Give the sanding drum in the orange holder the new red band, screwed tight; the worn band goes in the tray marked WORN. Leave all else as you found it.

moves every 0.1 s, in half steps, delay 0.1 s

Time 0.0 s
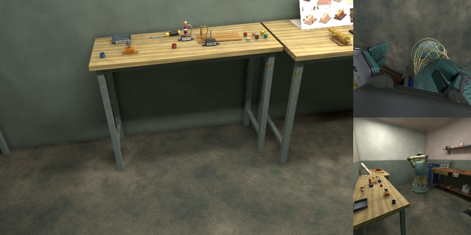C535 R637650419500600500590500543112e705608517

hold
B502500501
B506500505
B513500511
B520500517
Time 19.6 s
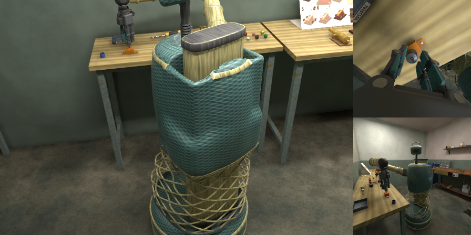C535 R418672701500600500564500423034e536617726

R499498499500608500500
R501498501500608500500e504468484
R501498501500606500500
R500498500500606500500
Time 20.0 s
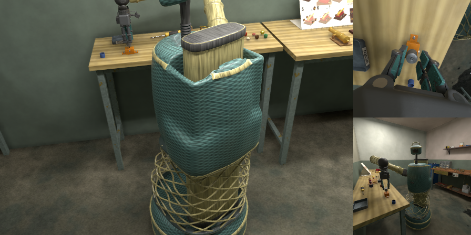C535 R418671701500600500490500400034e536608722

R499498499500606500500
R499498499500608500500
R500500500500612500500e500460475
R500498500501612501500
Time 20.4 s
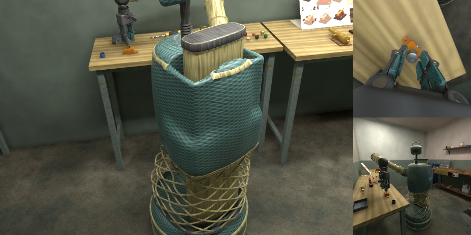C535 R418671701501600500422500438034e536600717

R500498500501612501500
R500498497500612500500
R500498497499612501500
R500498500499610501500
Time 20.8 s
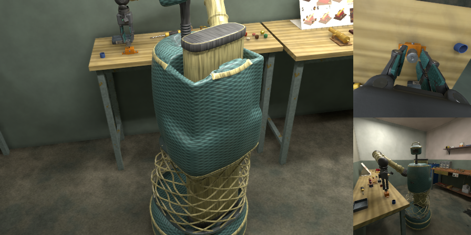C535 R418671701500600500401500517034e535590710

R500498500500610500500e489454460
R500498500500612500500
R500500500500604500500
R500498500500580500500
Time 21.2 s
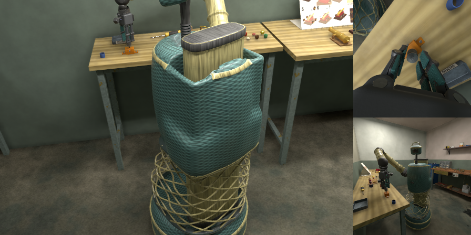C535 R418671701500600500446500584034e533579701

R499498499500558500500e482460456
R499500499500546500500e465432416
R499498499500530500500e467438418
R499494499
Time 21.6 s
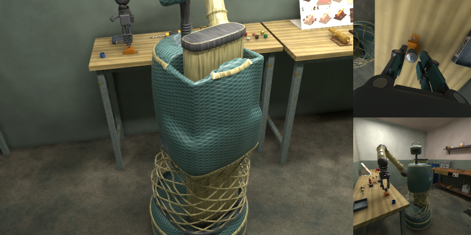C535 R418672701500600499492501600034e529568689

hold
R503502503500500500500
R500500497
hold
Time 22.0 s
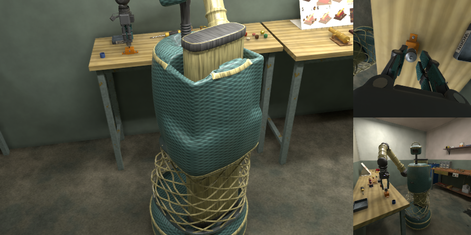C535 R418671701500600499498501600034e527565684

R500500500
R499500499500500500481
hold
hold
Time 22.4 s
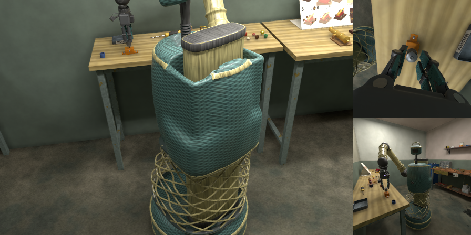C535 R418671701500600500498500600030e527564684

hold
hold
hold
R499500499500466500500
R499500499500432500500
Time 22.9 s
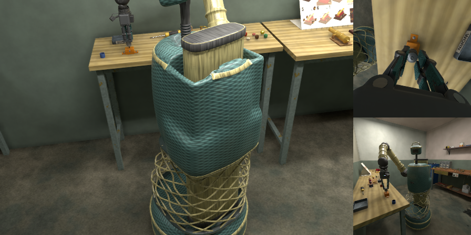C535 R418671701500600500498500600024e527564683

R499500499500408500500
R499500499500394500500
R499500499500388500500
R499500499500388500500
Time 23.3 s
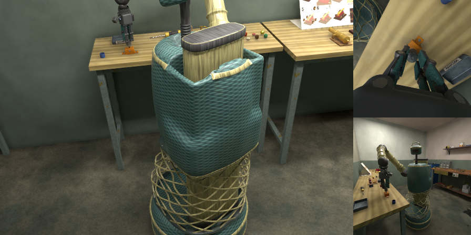C535 R418671701500600500440500580024e531573694

R499500499500388500500
R500500497500386500500
R500500497500386500500
R500500497500386500500
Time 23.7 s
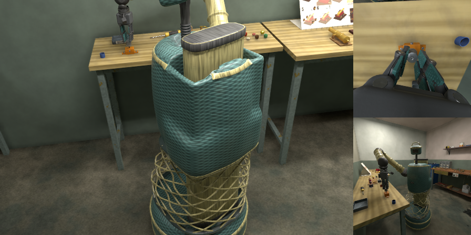C535 R418671701500600500400500509024e534584706

R501500499500388500500
R501500499500388500500
R501500499500388500500
R501502499503388500500
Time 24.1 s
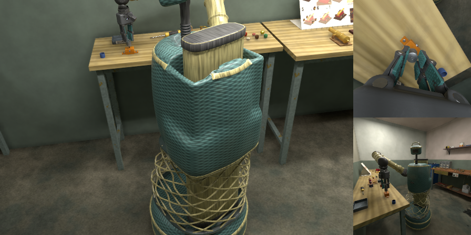C535 R417671701500600500426500432024e536594714

R501502499503388500500
R501502499500390500500e501548530
R501502499500392500500
R503502500501394499500
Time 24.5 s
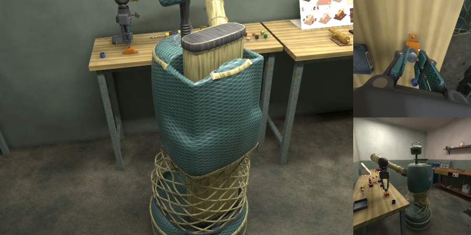C535 R417671701500600500500500400024e536604720

R503502500503392500500
R501502501501392501500
R501502501501392499500e497542520
R501502501503394500500
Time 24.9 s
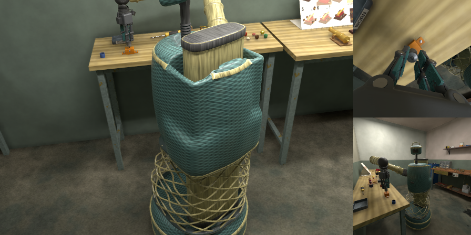C535 R418671701500600499571500430024e536612724

R501502501501394501500
R501502501501394501500
R501502501501392501500
R501502501501392501500e497538514
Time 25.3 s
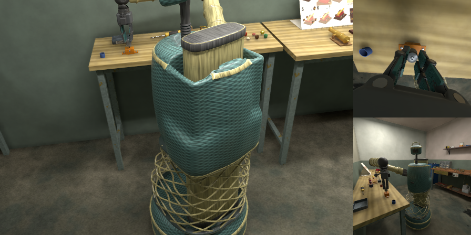C535 R418671701500600500600500501024e535619727

R501502501501392501500
R501502501501394501500
R501502501501394501500
R500502500500392500500e496532510
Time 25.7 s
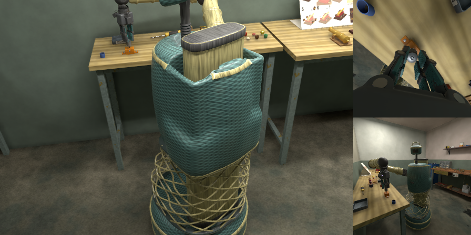C535 R418670701500600500569500572024e534626730

R500502500500396500500
R500502500500406500500
R500502500500424500500
R500502500500458500500
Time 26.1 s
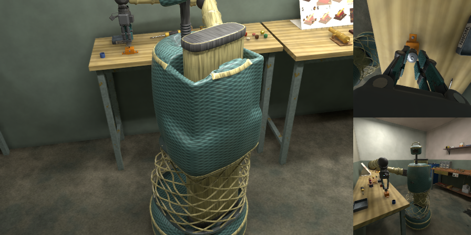C535 R418670701500600500501500600024e533632731

hold
hold
R500502500500500500510
R500502500500500500509
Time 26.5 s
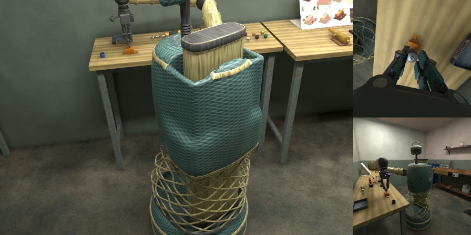C535 R418670701500600500483500599024e532633732

hold
hold
hold
R500498500500524500500e501502501
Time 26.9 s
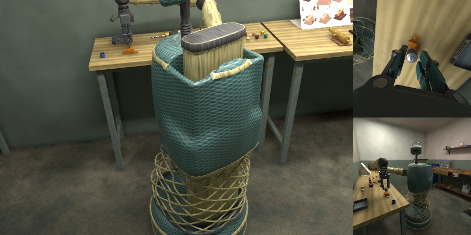C535 R418671701500600500483500599033e533633732

R500500500500556500500
R500500500500582500500
R499498499500596500500
R500498497500604500500
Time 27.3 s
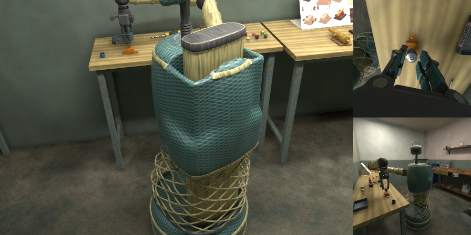C535 R418671701500600500519500598033e533631731

R500500500500606500500
R500500500500606500500e506476492
R499498499499606501500
R499498499500608503500
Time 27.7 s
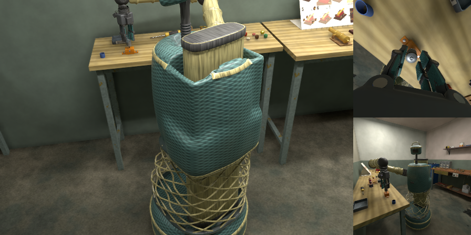C535 R418671701500600500583500556033e534625729

R501498499500608500500
R501500499500606500500
R500500500500606500500e503472489
R499498499500606500500
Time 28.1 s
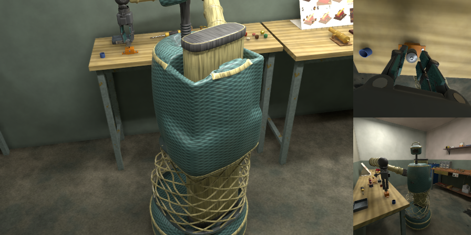C535 R418671701500600500598500480033e536617727

R499500499500606500500
R499498499500606500500
R500498500499606501500
R500498500500606503500
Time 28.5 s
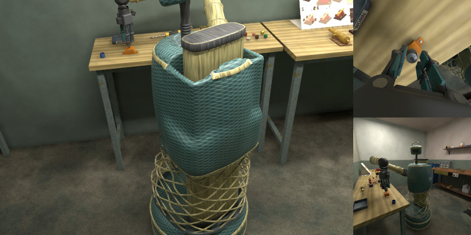C535 R418671701501600500555500416033e536610723

R500500500500606500500
R501500499500606500500e499464479
R499500499500608500500
R500498500500610500500
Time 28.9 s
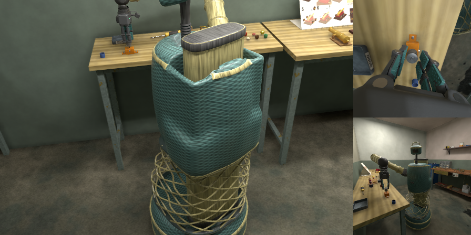C535 R418671701500600500479500402033e536602719

R500496500500612500500
R501498499500612500500
R500500500500612500500
R499500499500612500500e495456466
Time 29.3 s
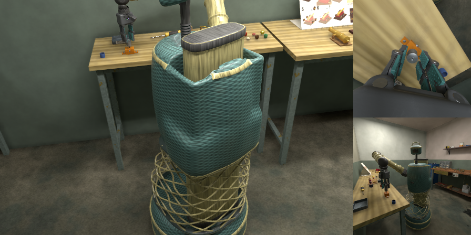C535 R418671701501600500414500450033e536592712

R499498499501612501500
R500498500501612501500
R501498499499612501500
R499498499499610501500
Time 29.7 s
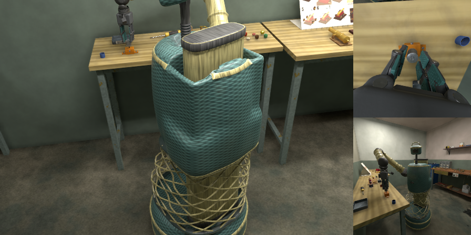C535 R418671701500600500402500521033e534581704

R499500499500610500500
R499498499500610500500
R499498499500600500500
R500498500500584500500
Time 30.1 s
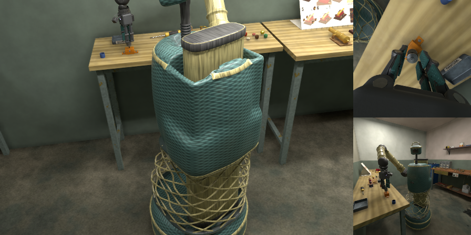C535 R418671700500600500458500591033e530570691

R500500500500550500500
R500498500500518500500
hold
hold
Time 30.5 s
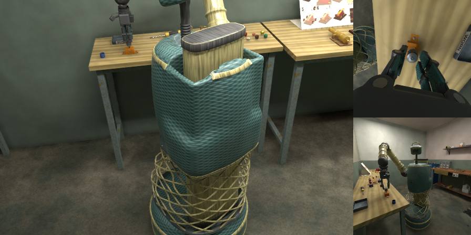C535 R418671700500600500498500600033e527565684

hold
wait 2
R500500497
hold
hold
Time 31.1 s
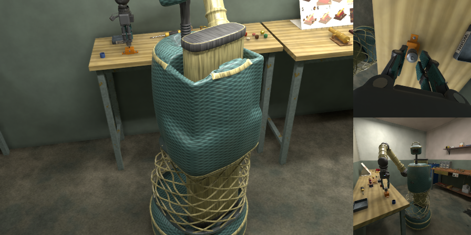C535 R418671700500600500497500600033e527565684

hold
R499500499500500500482
hold
R500500500
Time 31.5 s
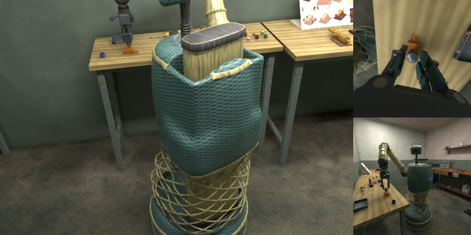C535 R418671700500600500497500600027e527565684

hold
R500500497
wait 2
R500500497500468500500
R500500497500432500500
